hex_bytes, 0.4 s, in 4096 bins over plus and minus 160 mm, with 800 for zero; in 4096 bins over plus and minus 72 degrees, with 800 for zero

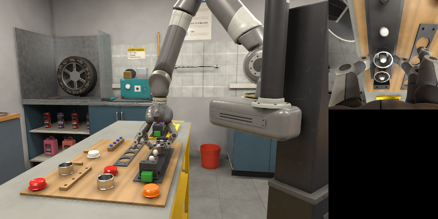R -26 294 928, -4 100 0, -98 -4 17, 48, tips 0 -37 175, 30 98 175, 0 34 177, -30 105 172. Base. Camera 369, 0 15 99, 100 1 0

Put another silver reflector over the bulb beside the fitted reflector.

801805850800800800C87800800800800800800800800800800800800800800800
